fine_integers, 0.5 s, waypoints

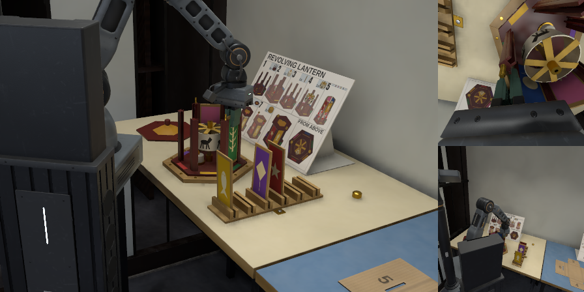R 212 -355 955, 0 0 -100, 35 94 0, 3. Base. Camera -1200 -533 1449, 92 14 -37, 16 -99 2
21244,-35482,95499,5658,30894,-36,295,0,0,0

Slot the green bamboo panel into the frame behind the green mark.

21247,-35575,94745,5652,30867,-35,2994,-8,0,-1
